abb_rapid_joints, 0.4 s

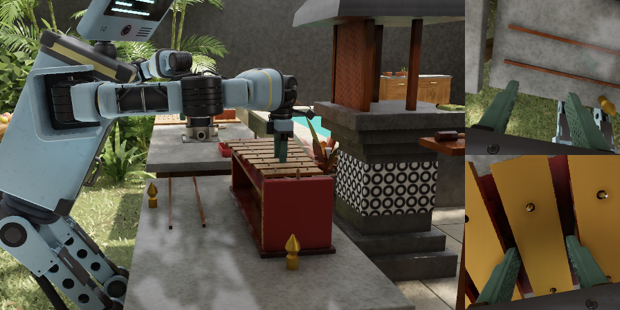R joints 120 26 -93 71 94 -90 45, 614 -176 208, 0 1 -100, -1 -100 -1, 54. L joints 140 73 -95 134 106 -97 -118, 348 307 280, 0 -1 -100, 0 -100 1, 54. Torso joints 404. Base. Camera 296 -1432 506, 14 97 -22, 99 -14 -1
T_ROB_R: MoveAbsJ [120.5,26.1,-92.6,70.8,93.7,-90.0,45.0], vmax, fine, tool0;
T_ROB_R: g_MoveTo 53.7;
T_ROB_L: MoveAbsJ [139.7,73.4,-95.4,134.4,106.4,-96.9,-118.2], vmax, fine, tool0;
T_ROB_L: g_MoveTo 53.7;
Set_torso [404.2];
Set_base [0.0,0.0,0.0];

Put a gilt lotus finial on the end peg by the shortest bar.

T_ROB_R: MoveAbsJ [121.2,26.0,-92.2,70.6,94.0,-91.0,45.0], vmax, fine, tool0;
T_ROB_R: g_MoveTo 62.7;
Set_base [0.0,0.1,0.0];
